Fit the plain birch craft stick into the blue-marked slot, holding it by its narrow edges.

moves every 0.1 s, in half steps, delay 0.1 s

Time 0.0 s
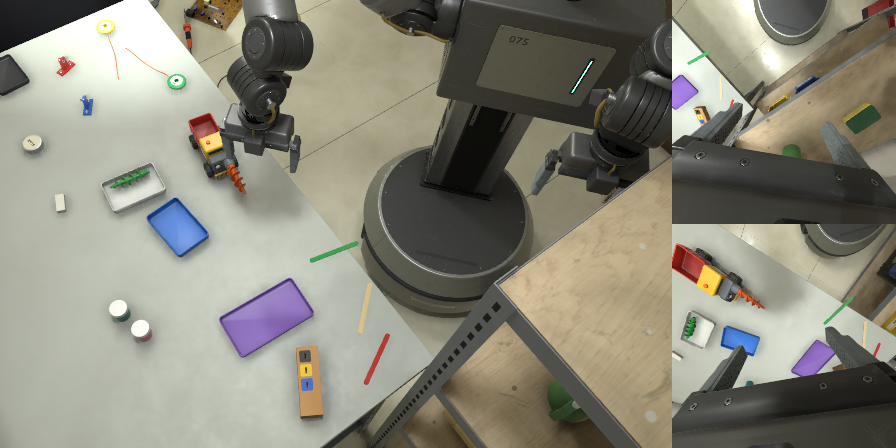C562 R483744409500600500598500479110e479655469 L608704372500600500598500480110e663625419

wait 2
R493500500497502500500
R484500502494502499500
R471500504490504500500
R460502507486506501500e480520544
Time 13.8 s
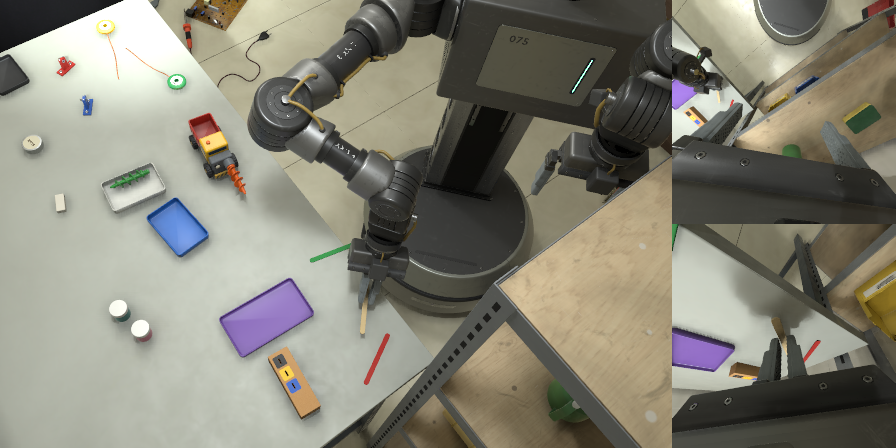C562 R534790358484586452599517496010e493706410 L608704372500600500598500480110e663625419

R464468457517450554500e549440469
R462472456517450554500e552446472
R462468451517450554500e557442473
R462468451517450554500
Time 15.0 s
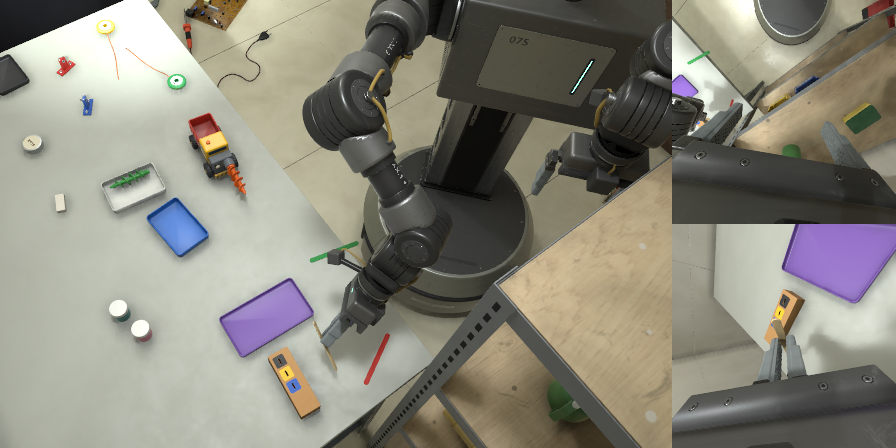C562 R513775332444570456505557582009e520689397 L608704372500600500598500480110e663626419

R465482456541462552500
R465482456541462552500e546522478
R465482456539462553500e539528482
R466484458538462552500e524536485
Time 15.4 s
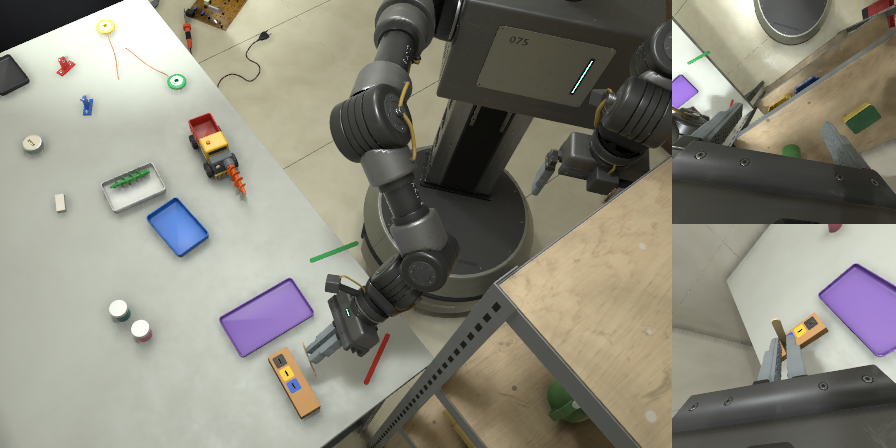C562 R506771323432560458468528591009e529692393 L608704372500600500598500480110e663625419

R474488465533468545500e516534491
R481496474528474534500e505532494
R490506483515484521500e504528495
R493516490e498526497
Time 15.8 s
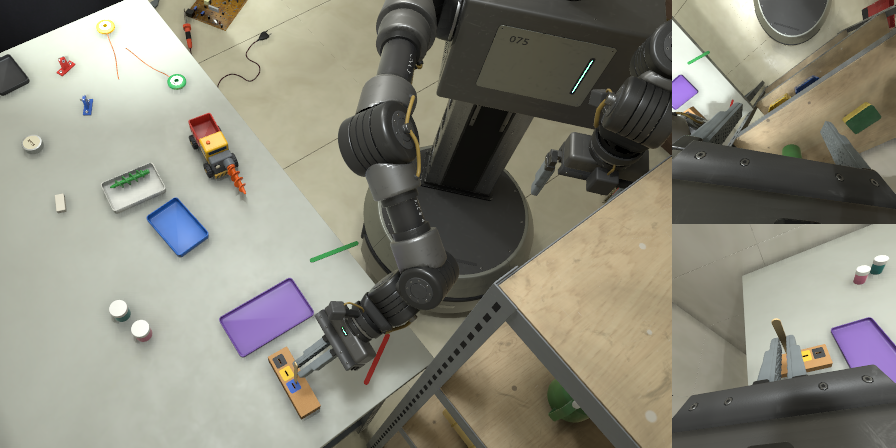C562 R502770317427551455449501586009e531698391 L608704372500600500598500480110e663625419

R498516497e496520498
R500510500500500500500
R500502500
hold
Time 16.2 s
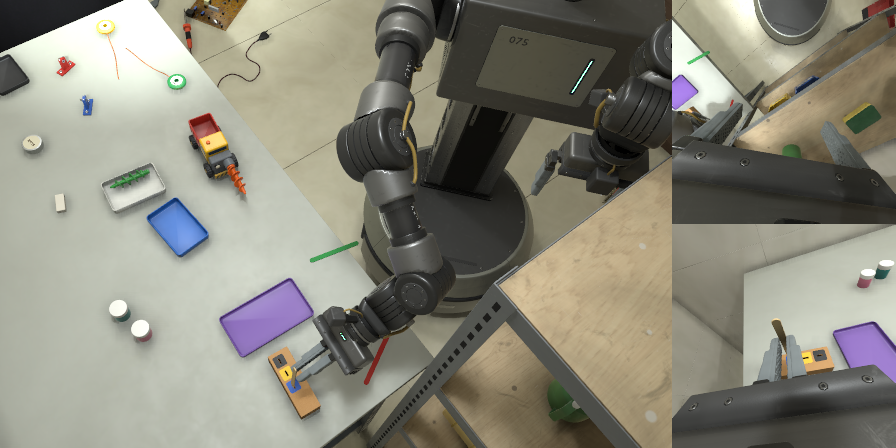C562 R502772317426551455448500585009e531701391 L608704372500600500598500480110e663626419

hold
R501504502502500496500
R501510502502500493500
R501512502502500493500
R498512501502500496500
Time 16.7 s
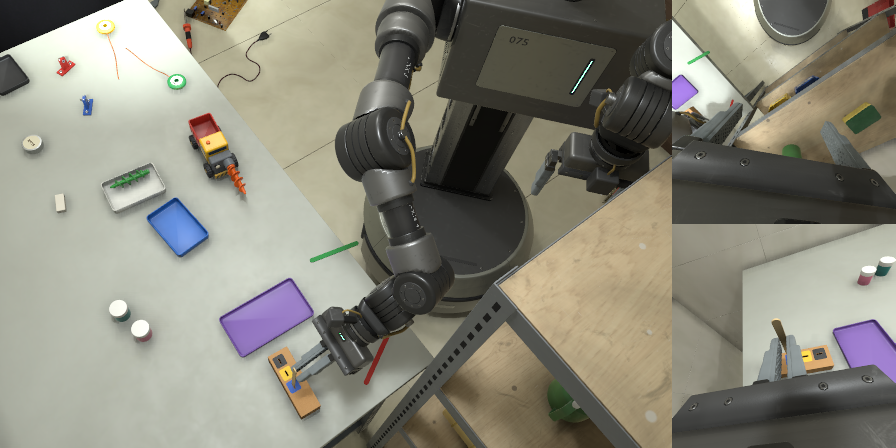C562 R502774317428553456448500585009e530701391 L608704372500600500598500480110e663626419

R498510501
R500510500e493514500
R501508502e492516499
R500508500e490516503
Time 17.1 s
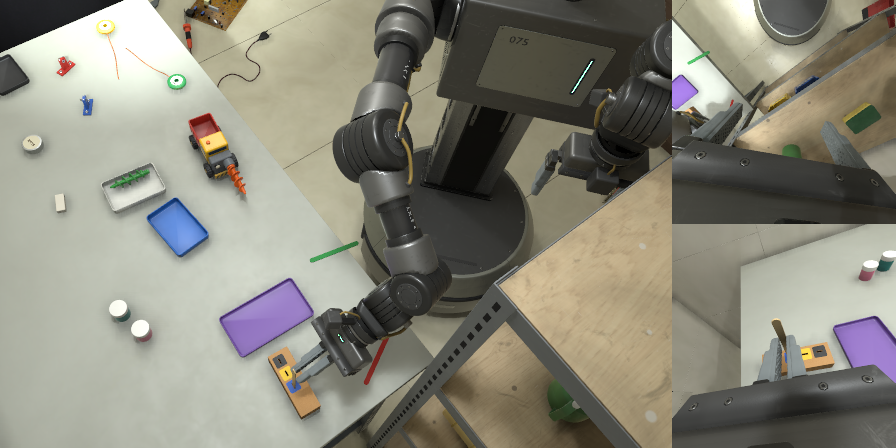C562 R502775317428554456448500585009e528703391 L608704372500600500598500480110e663625419

R500504500
R500502500
hold
hold
R500506500
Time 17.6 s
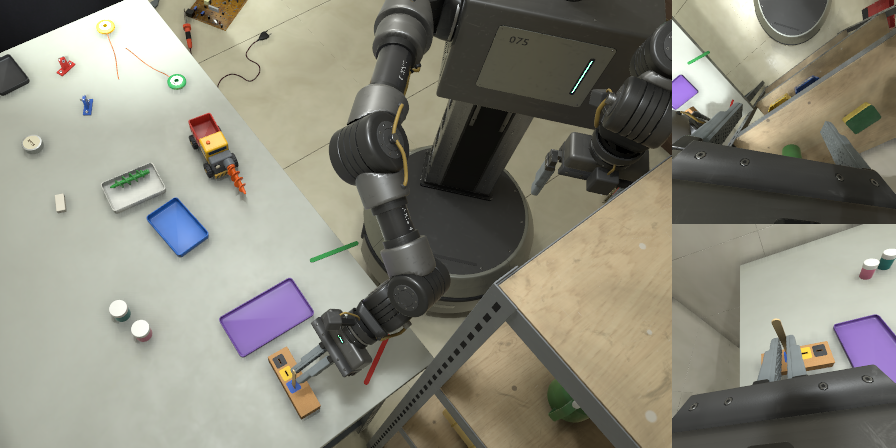C562 R502776317428554456448500585009e528704391 L608704372500600500598500480110e663626419

R500514500
R500520500
R500520500
R500516500
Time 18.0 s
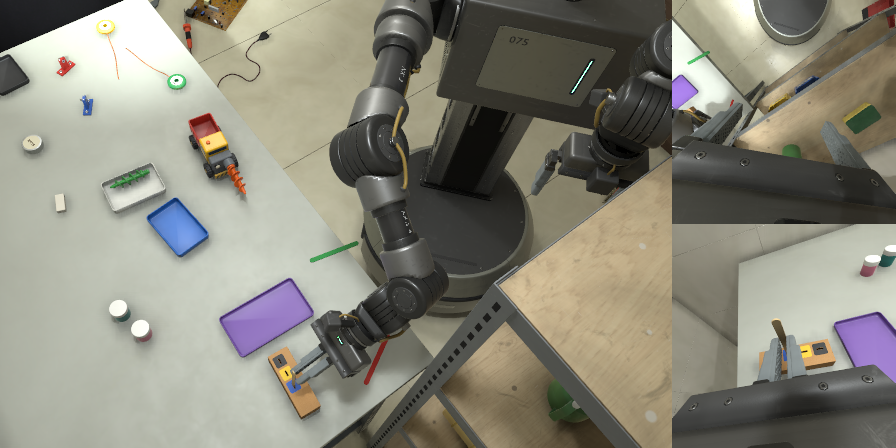C562 R502780317428554456448500585009e528706391 L608704372500600500598500480110e663626419

R501512502
hold
hold
hold
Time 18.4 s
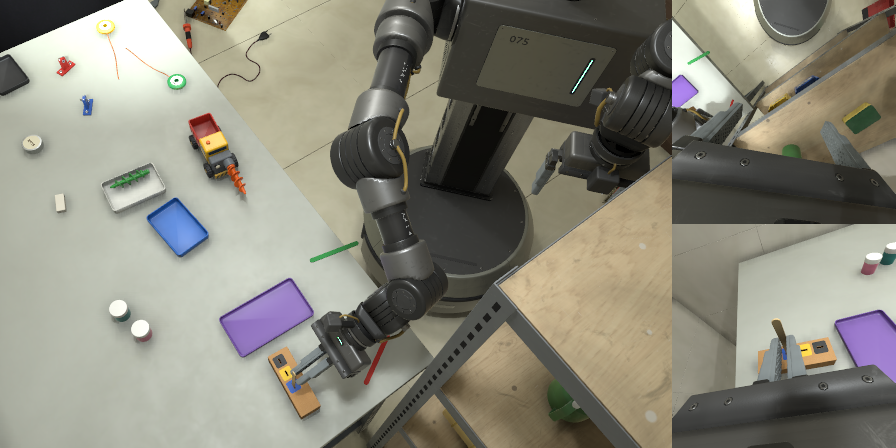C562 R502780317428553456448500585009e528707391 L608704372500600500598500480110e663626419

R500504500
R500502500500500497527
hold
R500502500502500499500
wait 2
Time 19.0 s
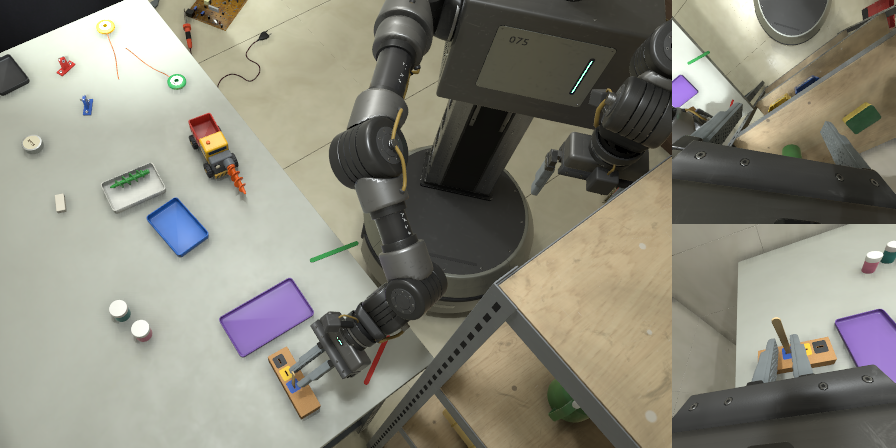C562 R502780317428554456448500585036e528707391 L608704372500600500598500480110e663626419

hold
R501498502
R504490502
R508480504
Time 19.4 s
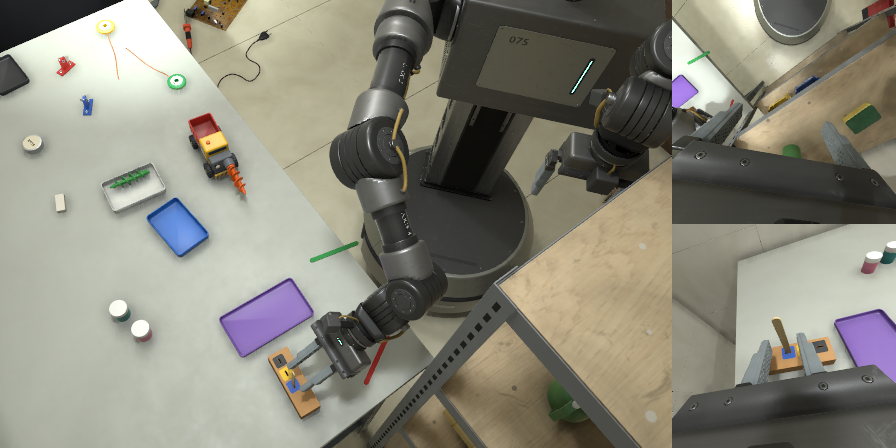C562 R502780317428554456448500585036e528706391 L608704372500600500598500480110e663626419

R516462508
R523446515
R527436517
R527436517
